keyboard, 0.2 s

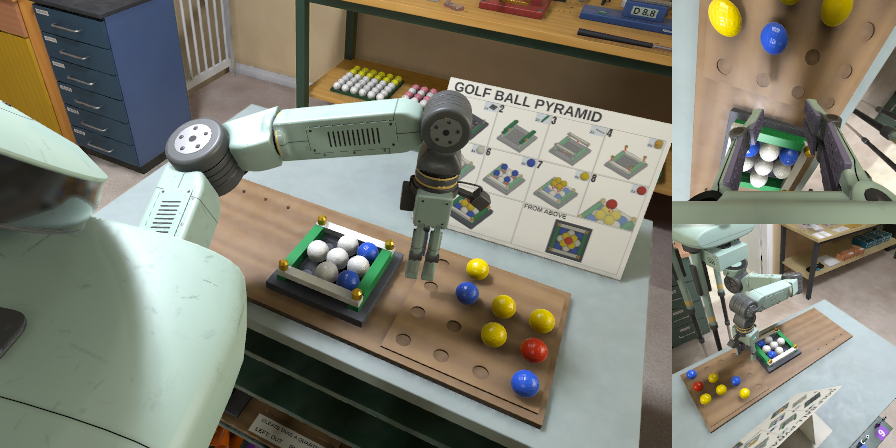R 164 591 629, -1 100 -6, -13 -6 -99, 51. Base. Camera 703, 3 64 77, 100 -4 0

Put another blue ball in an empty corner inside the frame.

> d31 f2 i2 e8
